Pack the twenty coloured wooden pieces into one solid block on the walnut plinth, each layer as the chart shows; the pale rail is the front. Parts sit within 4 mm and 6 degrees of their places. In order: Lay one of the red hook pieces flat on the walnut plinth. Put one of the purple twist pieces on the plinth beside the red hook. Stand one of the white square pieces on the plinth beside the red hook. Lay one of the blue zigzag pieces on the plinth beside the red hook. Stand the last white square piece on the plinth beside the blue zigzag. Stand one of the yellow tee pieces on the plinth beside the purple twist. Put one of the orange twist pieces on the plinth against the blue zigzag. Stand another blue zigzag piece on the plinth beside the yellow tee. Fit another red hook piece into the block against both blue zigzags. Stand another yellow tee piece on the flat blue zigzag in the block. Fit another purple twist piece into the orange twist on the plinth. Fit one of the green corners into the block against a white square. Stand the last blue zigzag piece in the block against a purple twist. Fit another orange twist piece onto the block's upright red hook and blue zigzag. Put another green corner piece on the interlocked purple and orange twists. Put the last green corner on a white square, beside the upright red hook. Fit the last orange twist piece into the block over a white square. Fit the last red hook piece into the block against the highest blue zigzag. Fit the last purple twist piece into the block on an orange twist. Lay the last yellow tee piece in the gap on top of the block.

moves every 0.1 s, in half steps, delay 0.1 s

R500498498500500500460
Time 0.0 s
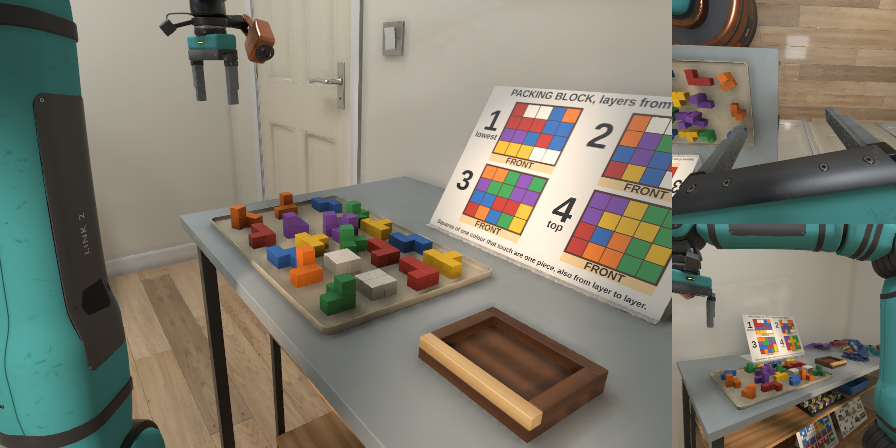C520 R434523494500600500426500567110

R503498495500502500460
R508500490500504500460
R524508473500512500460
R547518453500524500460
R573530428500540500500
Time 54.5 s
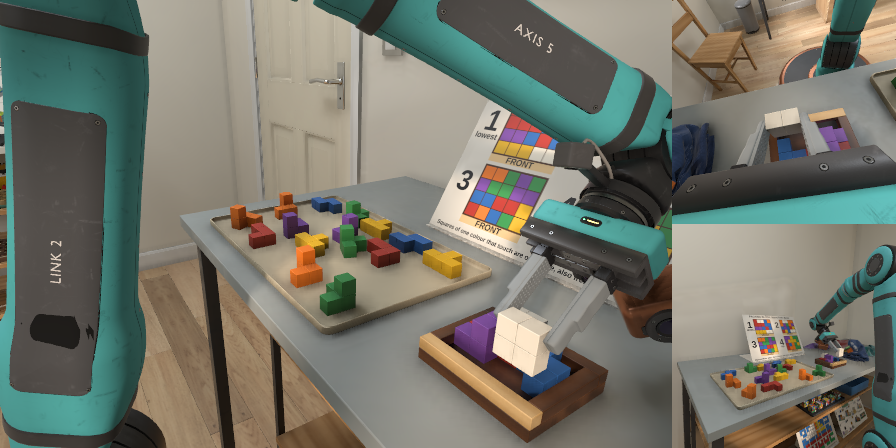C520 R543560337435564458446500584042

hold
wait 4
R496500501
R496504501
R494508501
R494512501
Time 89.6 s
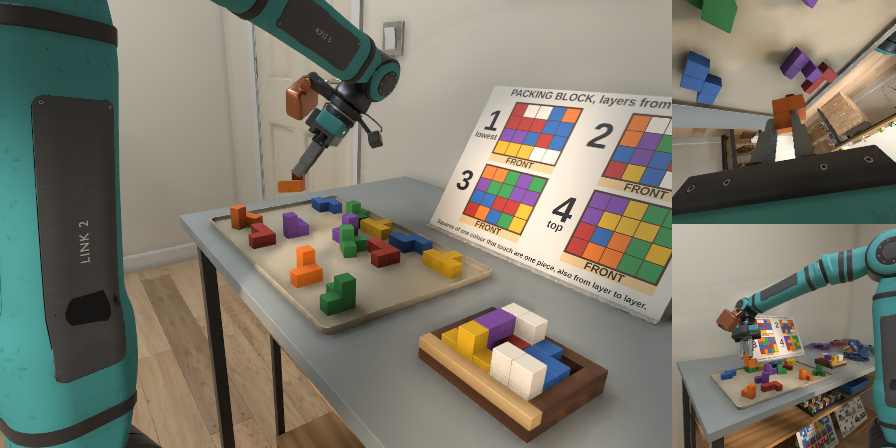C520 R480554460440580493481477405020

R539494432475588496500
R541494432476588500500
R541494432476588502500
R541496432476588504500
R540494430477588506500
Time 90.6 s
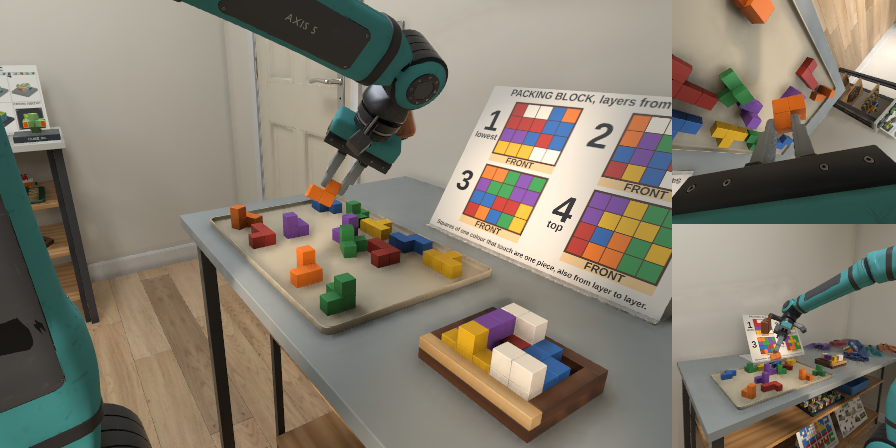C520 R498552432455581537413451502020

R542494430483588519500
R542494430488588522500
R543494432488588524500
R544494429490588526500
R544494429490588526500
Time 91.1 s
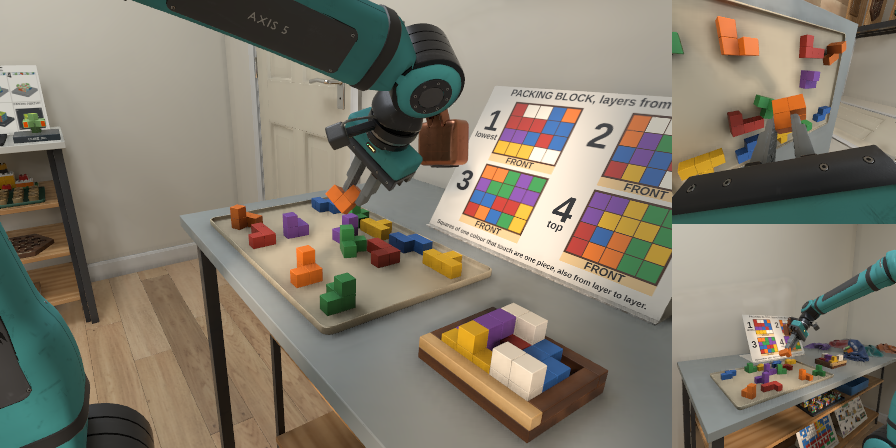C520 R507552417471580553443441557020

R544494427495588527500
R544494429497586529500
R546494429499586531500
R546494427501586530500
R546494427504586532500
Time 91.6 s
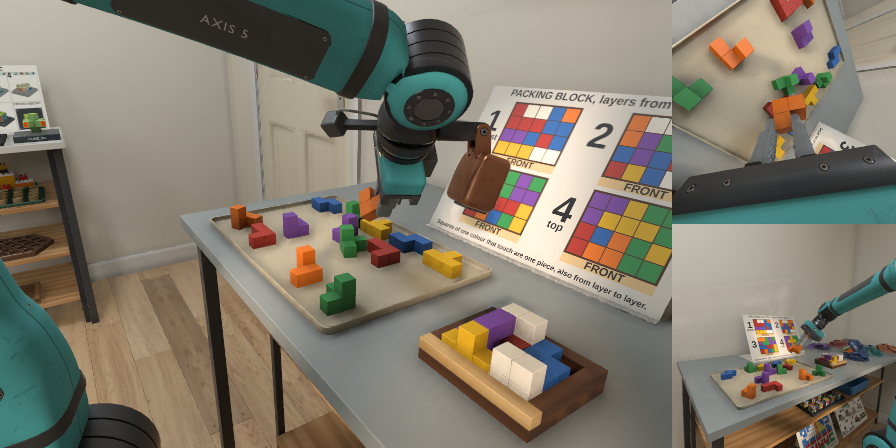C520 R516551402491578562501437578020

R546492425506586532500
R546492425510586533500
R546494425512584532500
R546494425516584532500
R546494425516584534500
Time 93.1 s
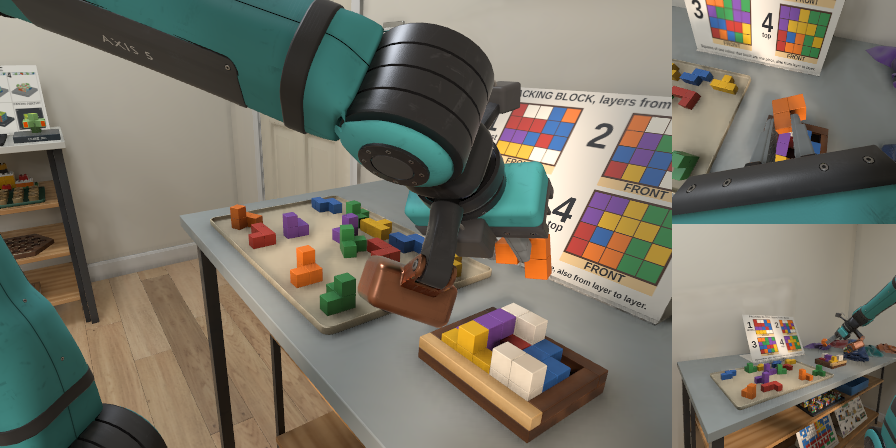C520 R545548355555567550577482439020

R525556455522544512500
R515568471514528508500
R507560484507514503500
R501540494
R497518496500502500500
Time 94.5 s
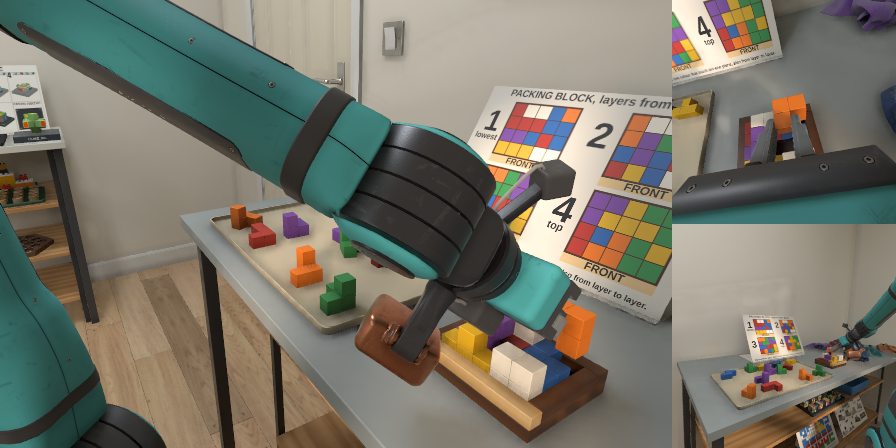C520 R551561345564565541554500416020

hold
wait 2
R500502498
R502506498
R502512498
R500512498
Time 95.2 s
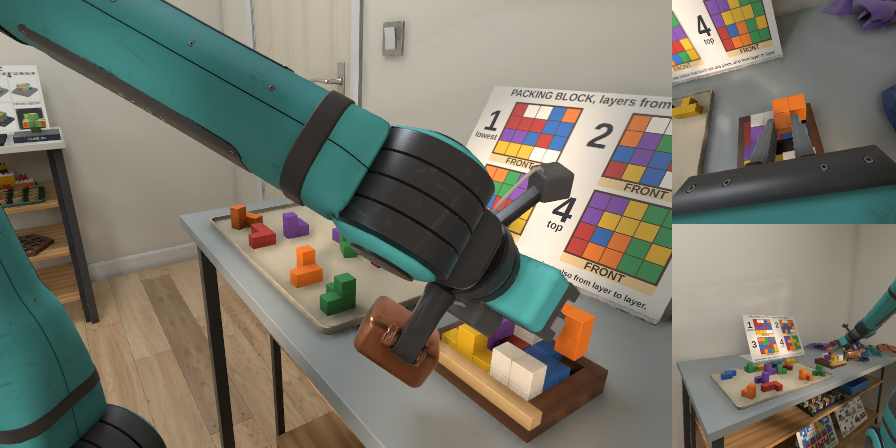C520 R551562345564565541554500416020

R498512498
R496508499
R496506499
R496506501
R496508501
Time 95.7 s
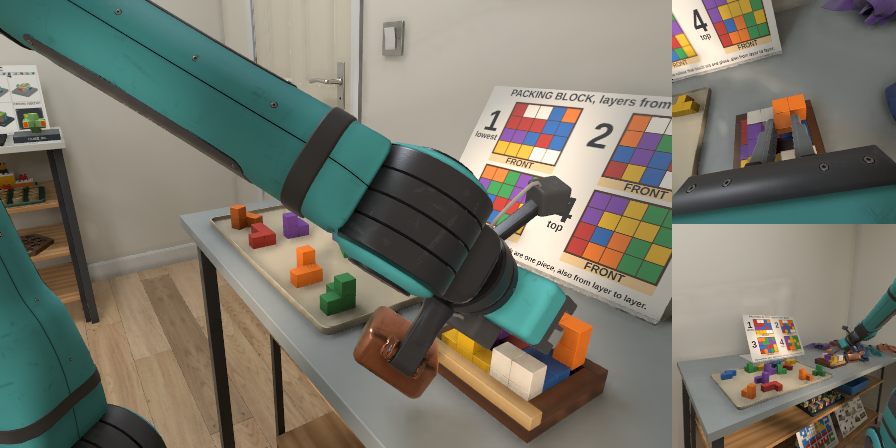C520 R550564345564565541554500416020

R496510501
R498512498
R500512498
R502512498
R502510500
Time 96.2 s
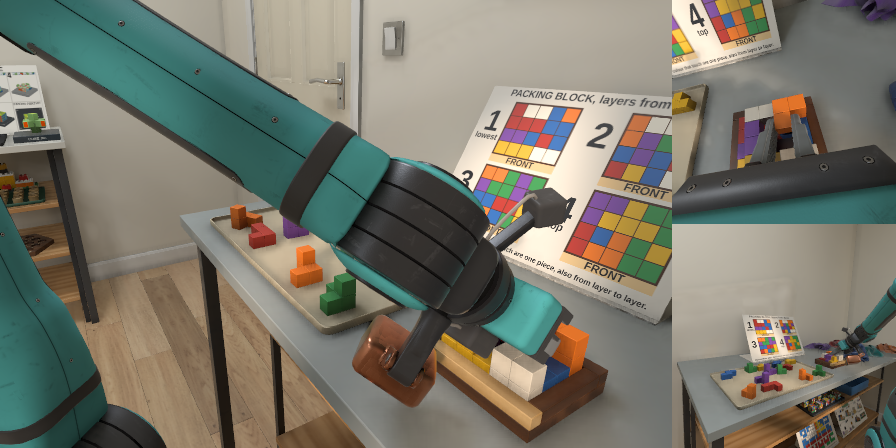C520 R550567345564565541554500416020

R500508500
hold
R500502498
hold
hold
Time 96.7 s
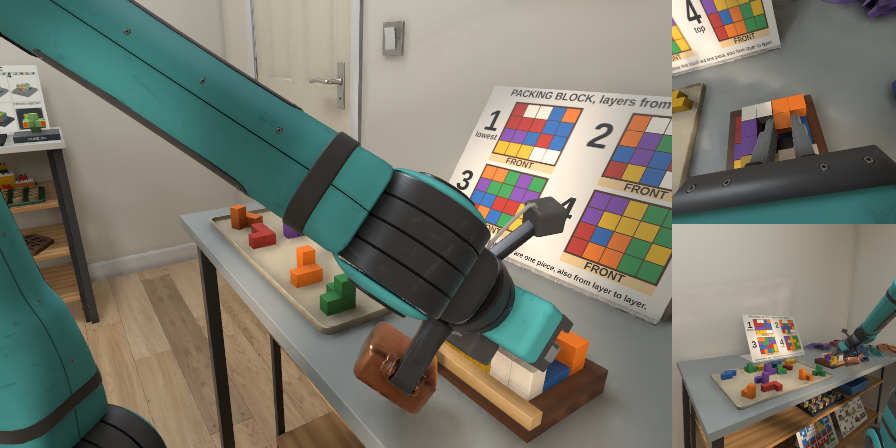C520 R551569345564565541554500416020

hold
R500498500500500500510
R500498500500500500507
hold
R498498498
hold
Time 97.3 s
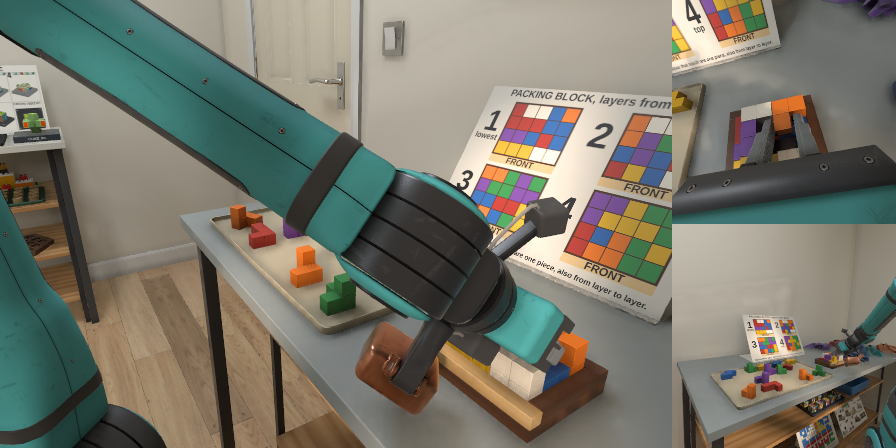C520 R551569345564565541554500416027

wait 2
R493492495
R489486494
R486468492
R486454498498498500500
R485444517495492507500
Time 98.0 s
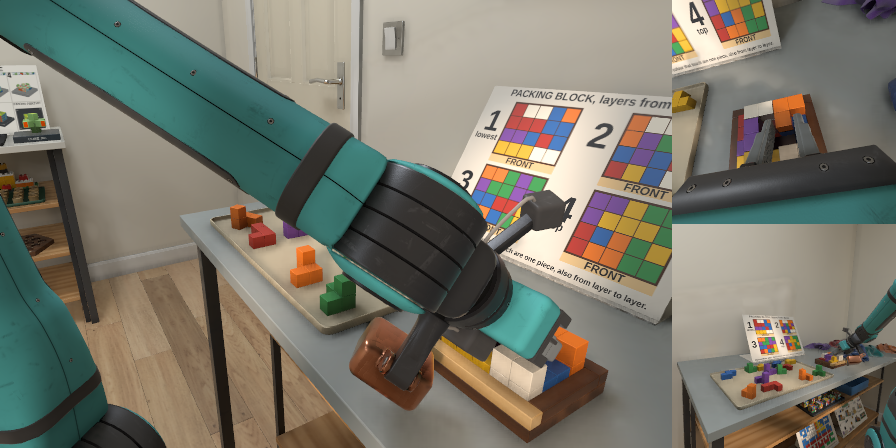C520 R549566345564565541554500416027

R479448544488482514500
R471470580480466526500
R460494607469454534500
R454510620462448537500
R454516620458446538500
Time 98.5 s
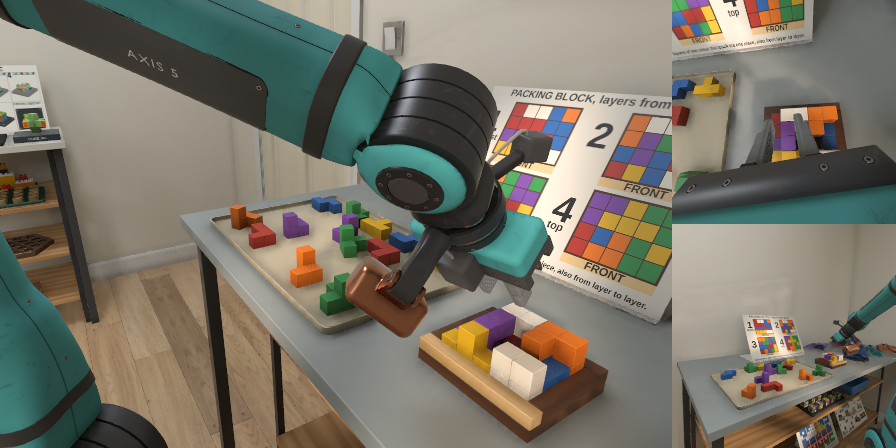C520 R544559358545578543569499428027

R455516615457446534500
R459516611457446530500
R458514607456448526500
R460512607453448522500
R462510604452448519500
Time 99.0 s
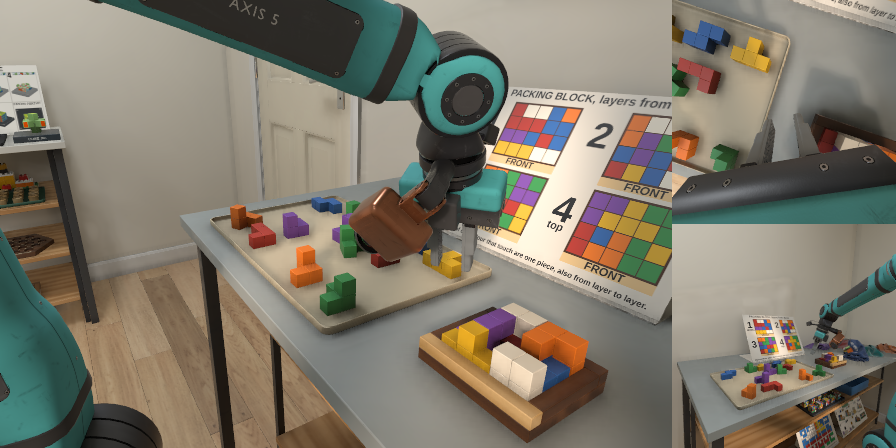C520 R535563382512596524591499459027

R464510606452448515500
R466510606449448511500
R466510608448448507500
R466508609448448503500
R469506611447446499500
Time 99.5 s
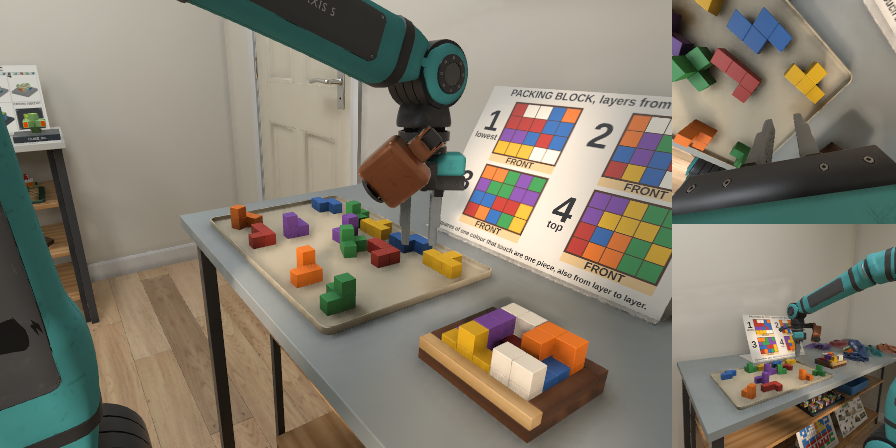C520 R529565404500599489600499496027

R471506615446444493500
R472506619443442490500
R474504618445444485500
R477502610450448482500
R481500591460458483500
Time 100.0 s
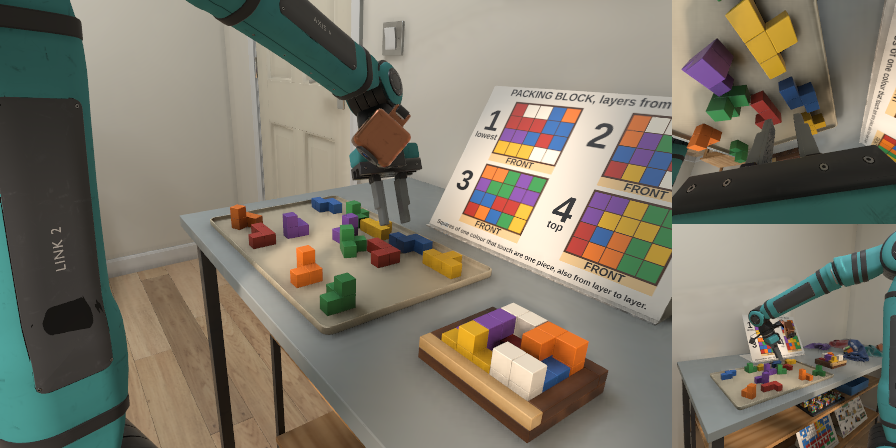C520 R523566428518586453593500536027

R488500561475472486500
R494498534486484492500
hold
hold
hold
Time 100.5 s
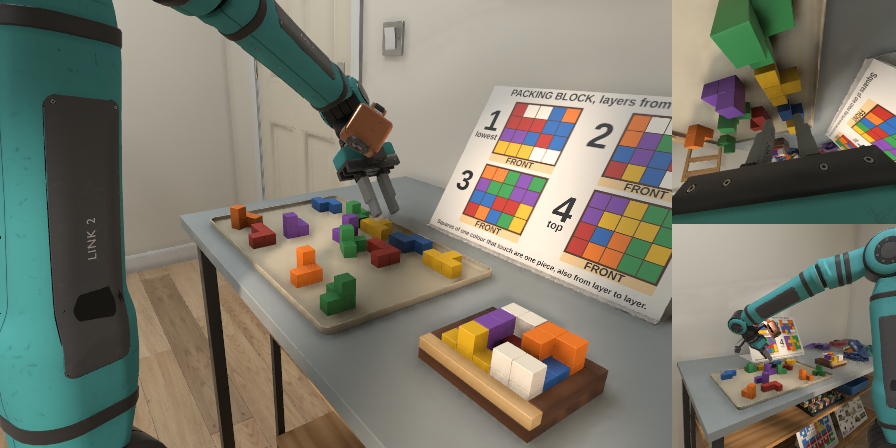C520 R521566439533576445586500551027

hold
hold
hold
R502498498
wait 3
R503506491
R505516485
R515534471
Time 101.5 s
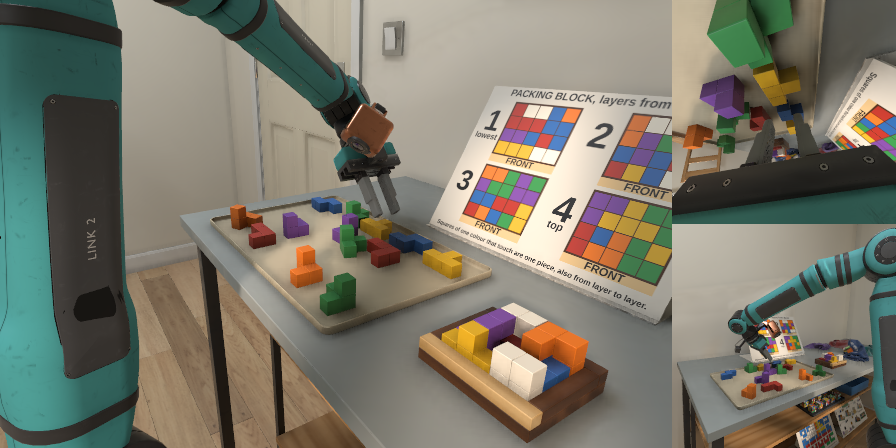C520 R521567439533577445586500551027

R520548464
R520546464
R515534471
R509516484
hold
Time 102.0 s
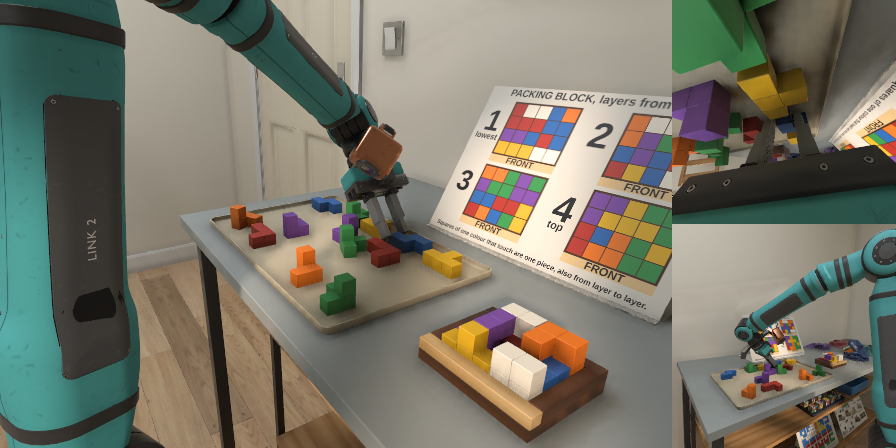C520 R525575433533577445586500551027

R500500498
hold
hold
hold
R500498498500500500473
hold
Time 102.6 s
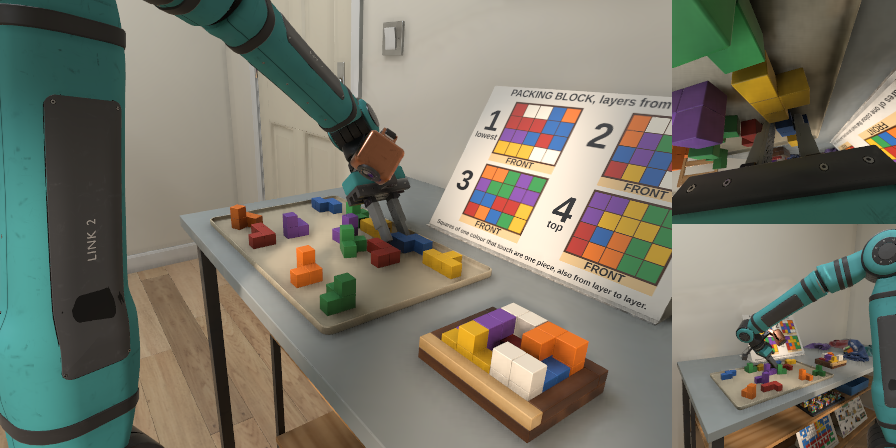C520 R525576432533577445586500551025

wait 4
R500490498
R500476498
R500448490504500501500
R502424479509500505500
R507412450522500512500
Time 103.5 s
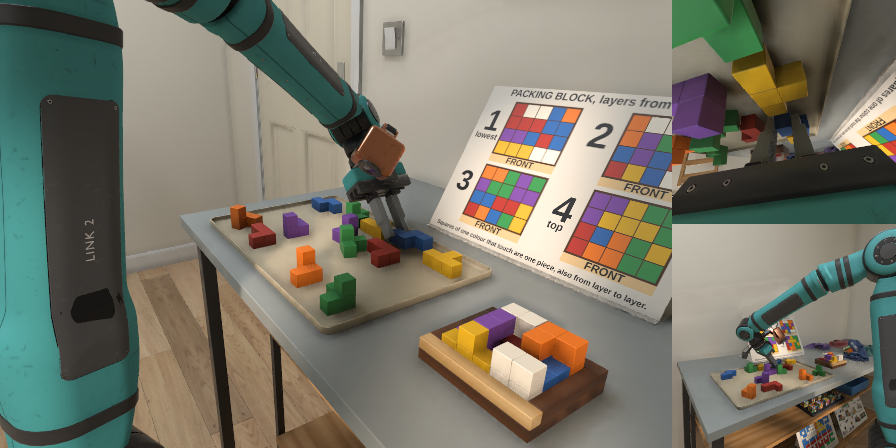C520 R526573432533577445586500551020

R511418423532500521500
R515440400543498525500
R515462390548498528500
R517476389548498528500
R515482392545500527500
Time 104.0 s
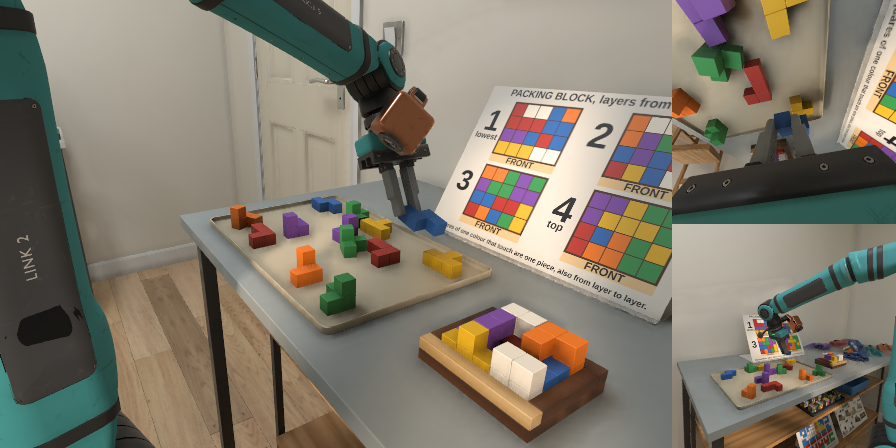C520 R528559417521591465585500552020

R514482396543500525500
R513482400543500525500
R511482403543500525500
R511482403541500525500
R511480403541500525500
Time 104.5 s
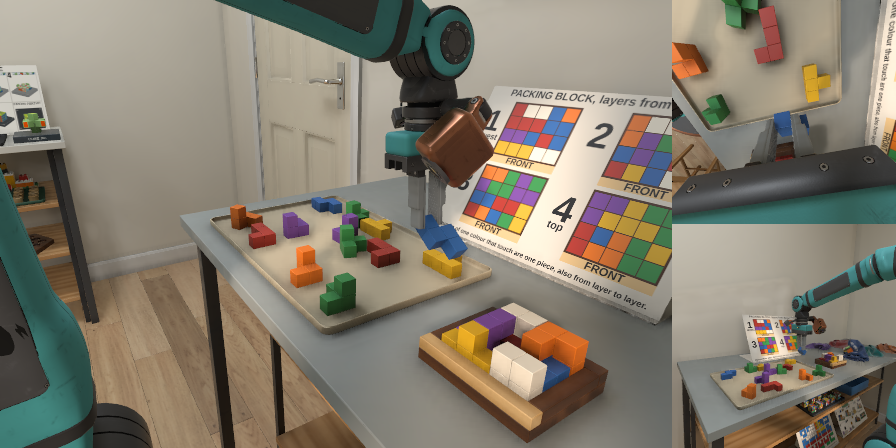C520 R531556395502600498585500553020

R511478403539498526500
R514478404541498525500
R513478402541498525500
R513478398541498527500
R514476394544498529500
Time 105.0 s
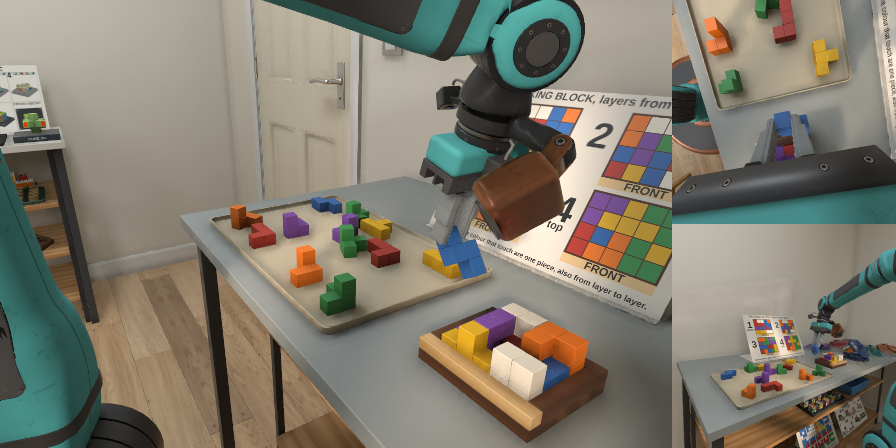C520 R534552375483595528585499553020

R515474390544498531500
R516472383549498534500
R515478390546498532500
R510492409537498526500
R506510440524498518500
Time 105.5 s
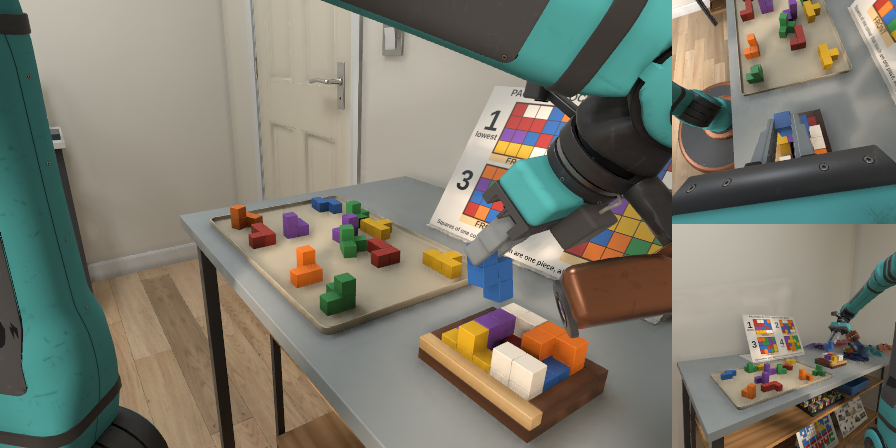C520 R537547354467577554585499553020

R501518469512498510500
R498520488
hold
hold
hold
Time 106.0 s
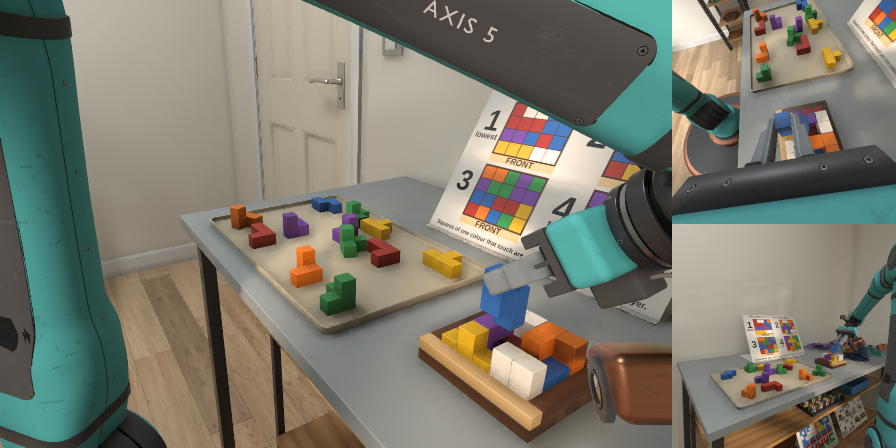C520 R538549344459564565584500554020

hold
R498498500
hold
R496498503
hold
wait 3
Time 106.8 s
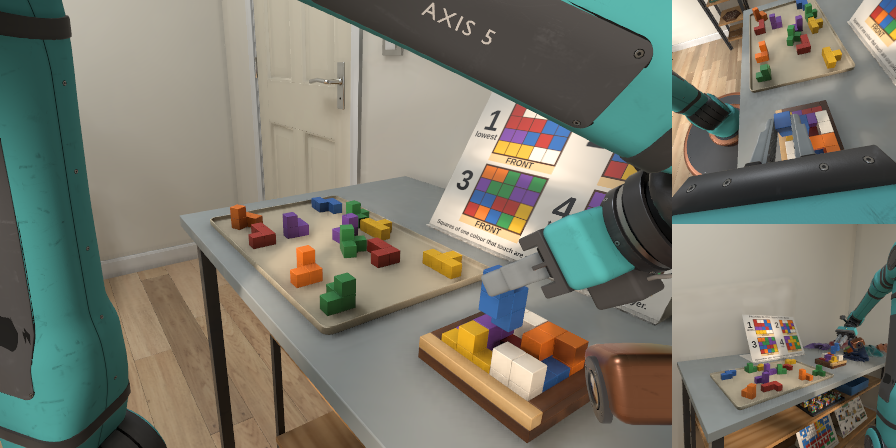C520 R538550344459564564584500554020

R498500500
R498504498
R498508498
R498510498
R498512498
R498512498
R498512498
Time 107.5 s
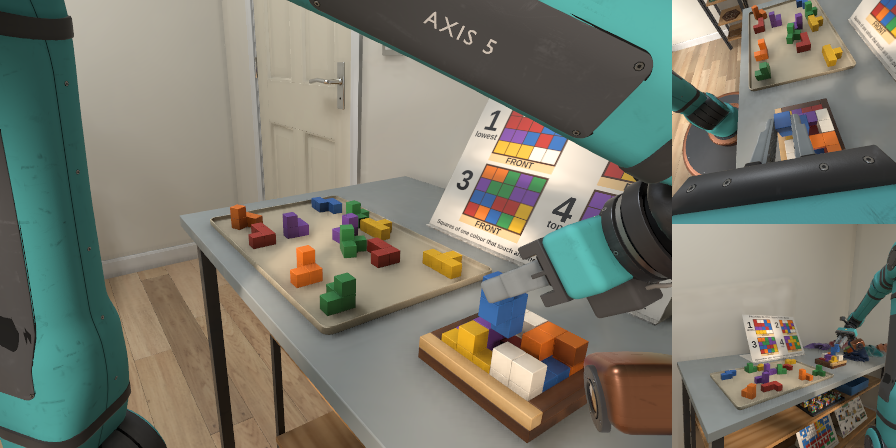C520 R538552344459564564584500554020

R498512500
R498512500
R498512500
R498512500
R496512501
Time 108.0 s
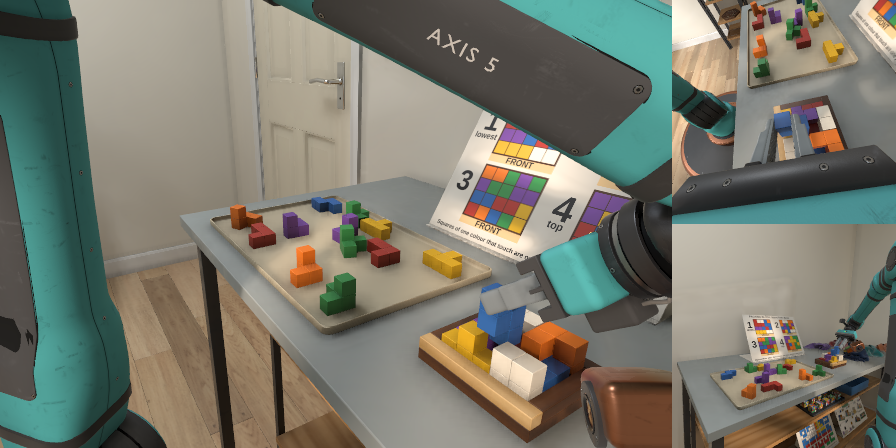C520 R538555344459564564584500554020

R496512501
R496512501
R498512498
R498514498
R498514498
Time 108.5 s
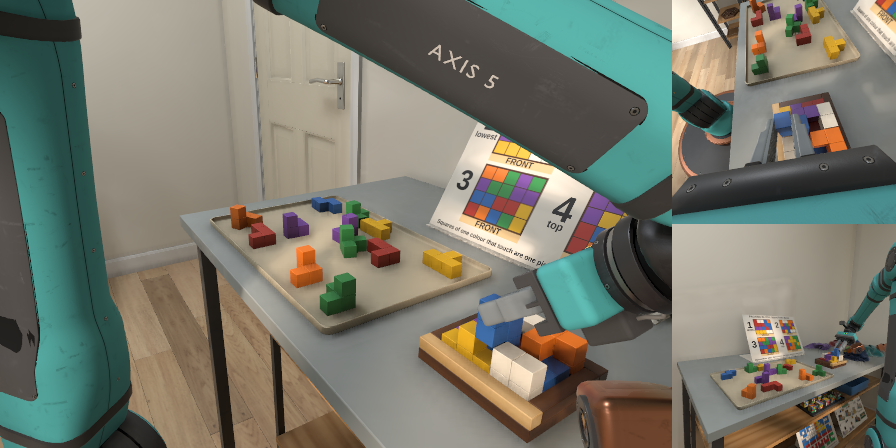C520 R538558344459564564584500554020

R496514501
R496512501
R496512501
R498512500
R498510500
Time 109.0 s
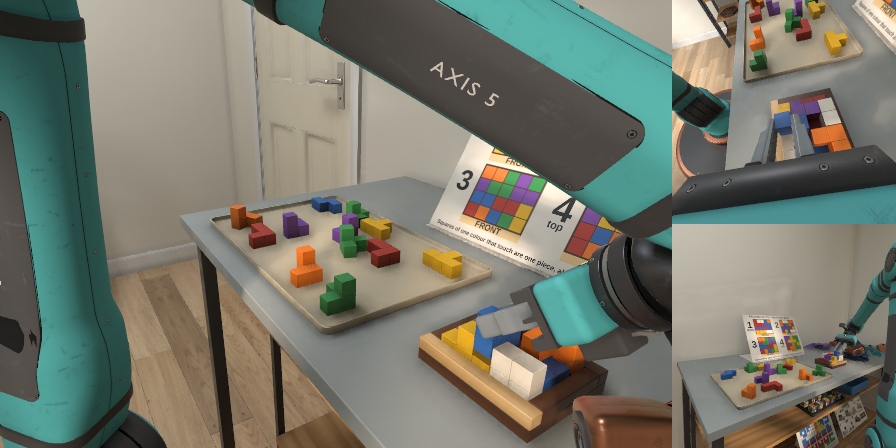C520 R538561344459564564584500554020

R498506500
hold
hold
R496500501500500500510
R498500500500500500507
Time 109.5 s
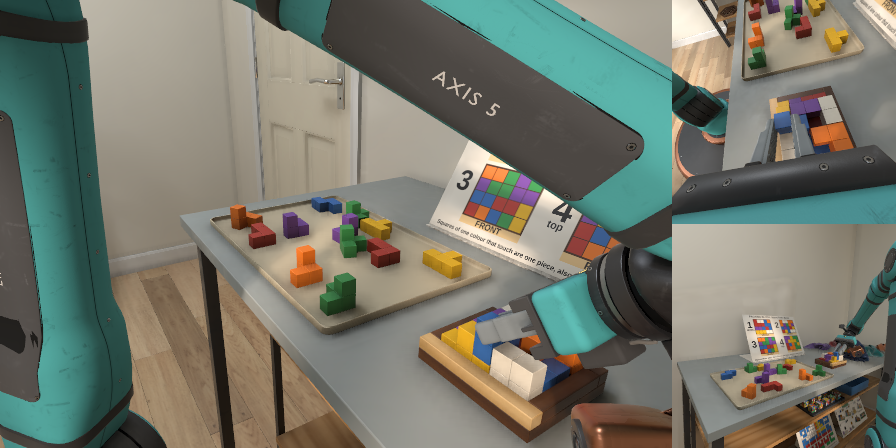C520 R538563344459564564584500554020

hold
hold
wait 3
R499492494
R504486489
R509470480
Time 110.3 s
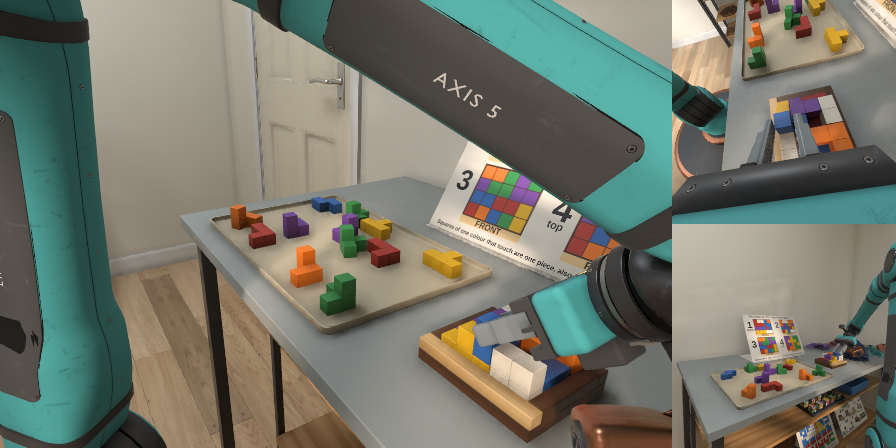C520 R538563344459564564584500554027

R514456475
R511434482502498498500
R503422495505494493500
R495422517511482482500
R487438533519470470500
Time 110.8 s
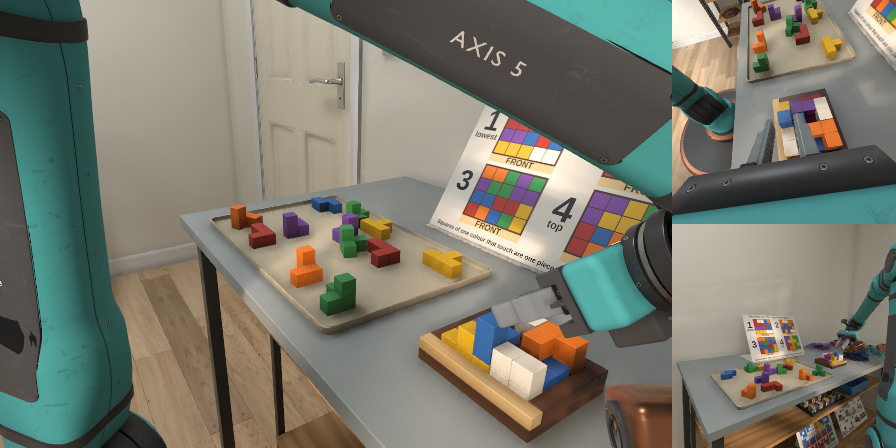C520 R541553340459564564584499555027

R486468549529458458500
R482496560536450449500
R481514566539446444500
R480522569540444440500
R480524569540444440500
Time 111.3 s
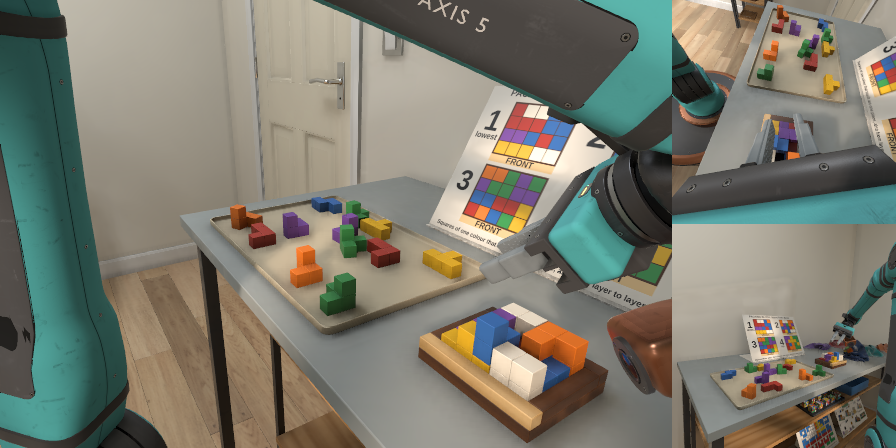C520 R538547350459564565559465573027

R480526569542442440500
R480524569542444440500
R480524569542444438500
R480524569540444438500
R480524569540444438500
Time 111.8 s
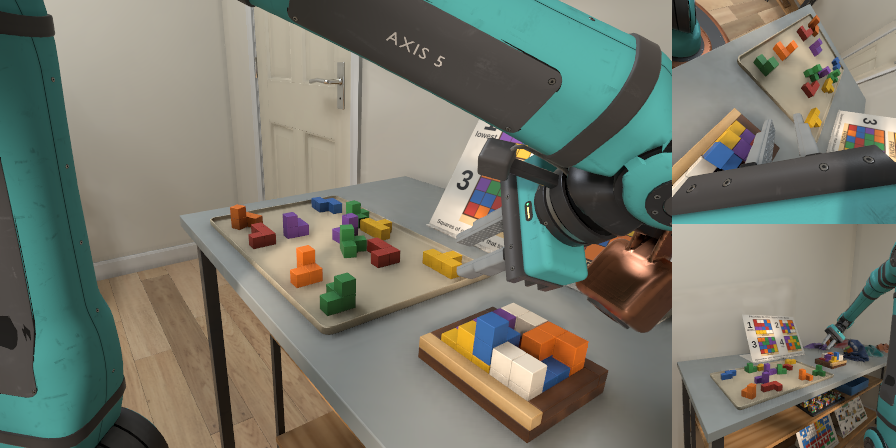C520 R534553365459562566503428570027

R480524569542444438500
R480524569542446438500
R480524569542446438500
R480524569542446438500
R480526569542446440500
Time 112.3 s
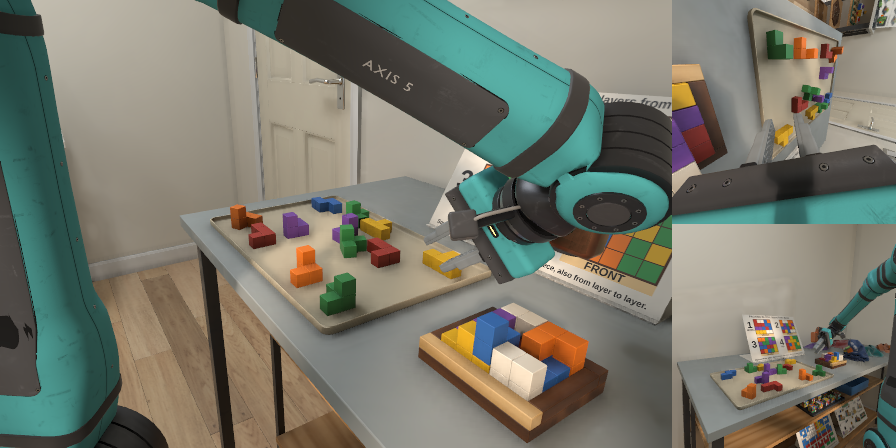C520 R530558379459561568446424536027

R482524568542446438500
R480526569542446438500
R480524569542446438500
R480524569542446438500
R481524566540448440500
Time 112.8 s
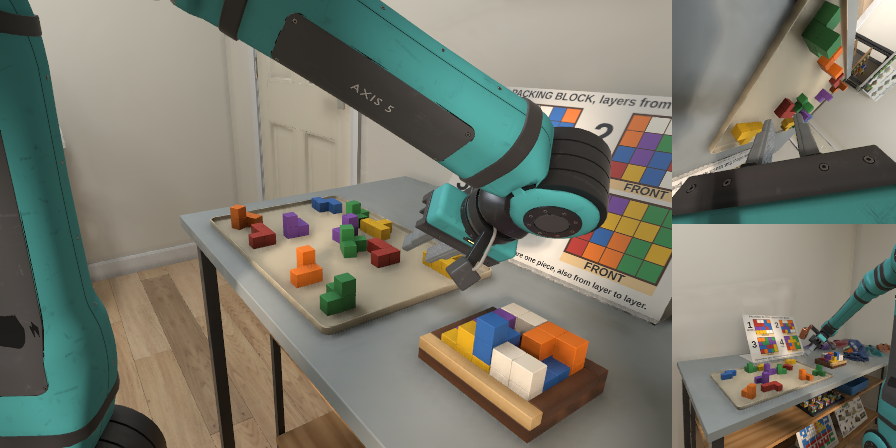C520 R527564394459559569412454487027

R484520560537454445500
R486516549530462454500
R490510534523474470500
R491506520513484481500
R495502509
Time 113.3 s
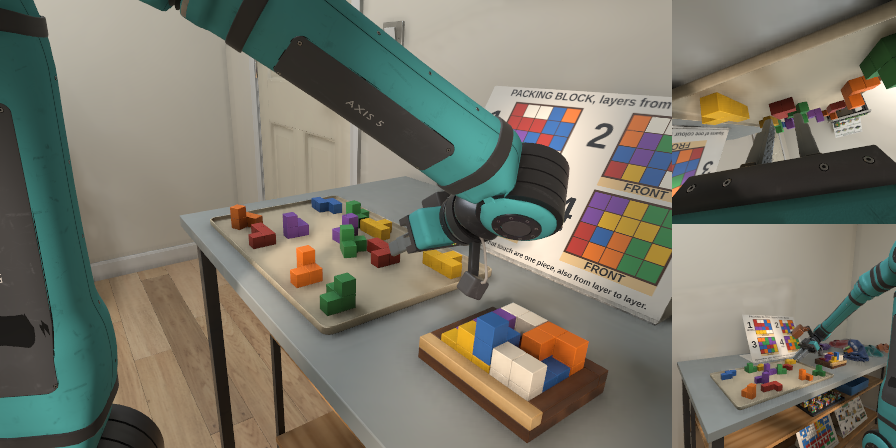C520 R524568406458558570413496452027

hold
hold
hold
R498498500500500500523
R496500503
R490508512
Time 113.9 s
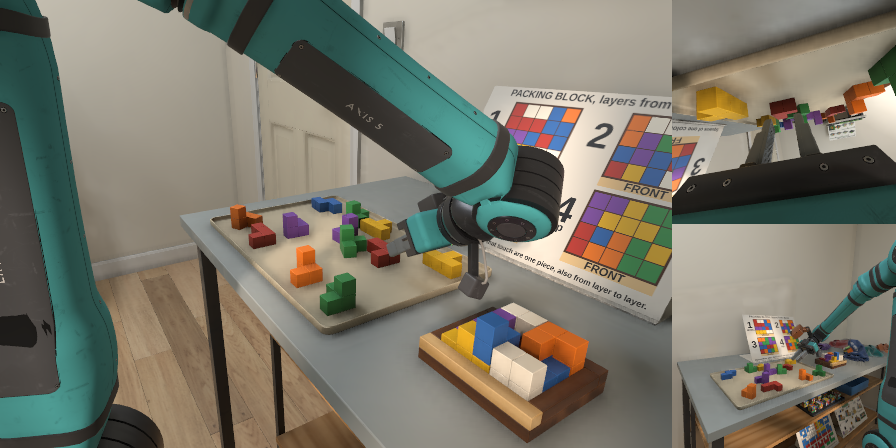C520 R523569407458557570414500449038

R482518524
R474528537
R471534544
R476530537
R482520527
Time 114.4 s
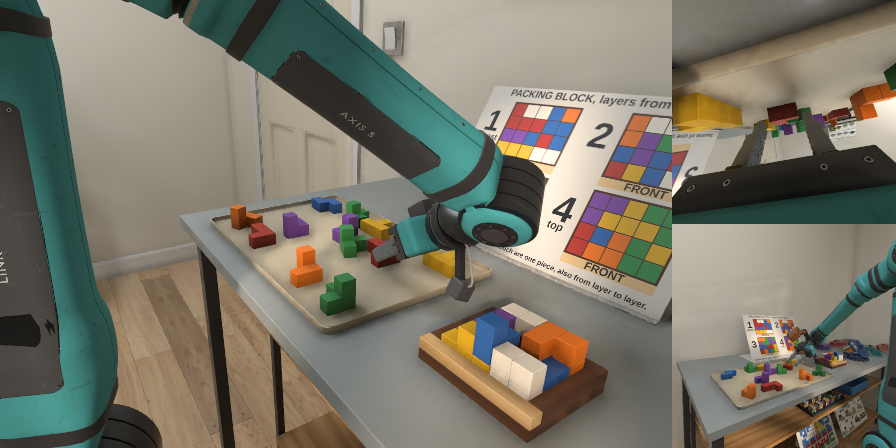C520 R520573412458557570414500449050

hold
R495502505
hold
hold
hold
R498498500500500500460
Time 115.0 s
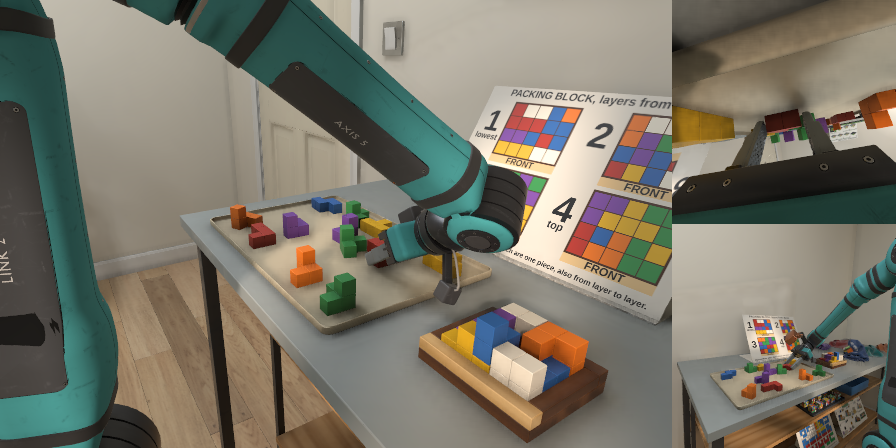C520 R518576416458557570414500449050

R498498500500500500460
R498498500500500500460
R498498498500500500490
R498498498500500500490
R498498498500500500490
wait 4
R498488500
R500474498
R501450492494502503500
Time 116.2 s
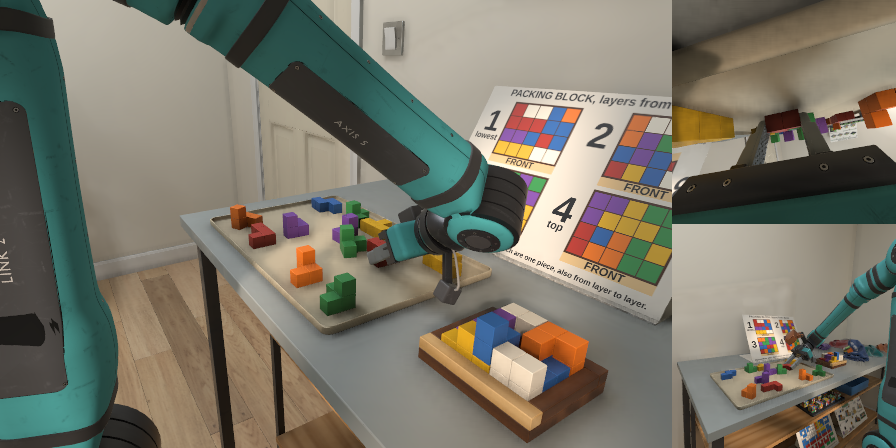C520 R518575416458557570414499449042

R505432483487502508500
R511432461473506517500
R518444442458508526500
R525458421440514531500
R529464410429520533500
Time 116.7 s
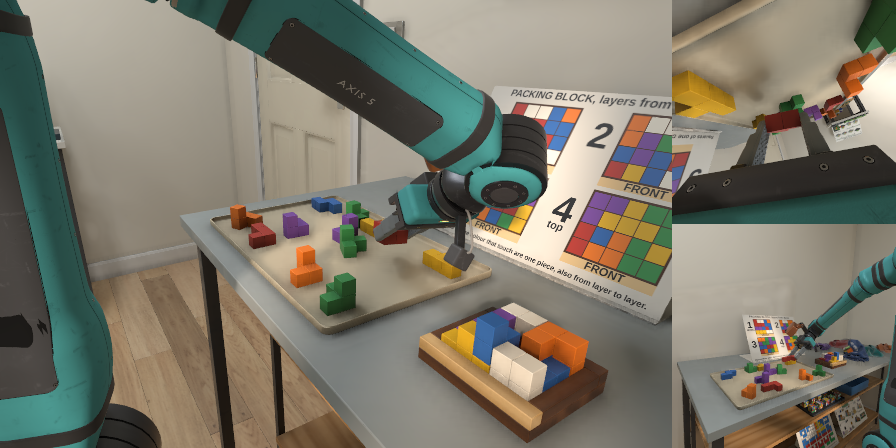C520 R520564409454564562413482454042

R533466401422526532500
R535466398420530528500
R537466396419532522500
R537466396418534517500
R537466396419538512500
